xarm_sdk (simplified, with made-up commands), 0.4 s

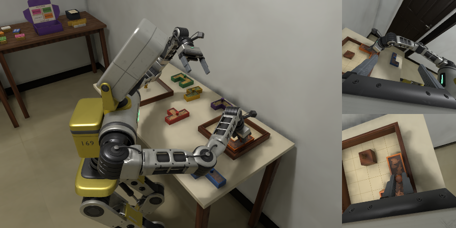R 574 116 67, 38 22 -90, 50 -86 0, 18. L 364 244 367, 32 -82 -47, -77 -52 38, 110. Base. Camera 208 -778 917, 3 79 -61, 100 -4 -1
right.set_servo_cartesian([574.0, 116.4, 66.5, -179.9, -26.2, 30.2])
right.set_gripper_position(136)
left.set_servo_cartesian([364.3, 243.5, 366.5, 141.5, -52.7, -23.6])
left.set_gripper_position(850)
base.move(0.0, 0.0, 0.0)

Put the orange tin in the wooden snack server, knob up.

right.set_servo_cartesian([574.3, 116.4, 56.1, -179.9, -26.1, 30.1])
right.set_gripper_position(0)
left.set_servo_cartesian([364.1, 243.5, 366.7, 141.5, -52.7, -23.6])
base.move(-0.1, 0.0, 0.0)
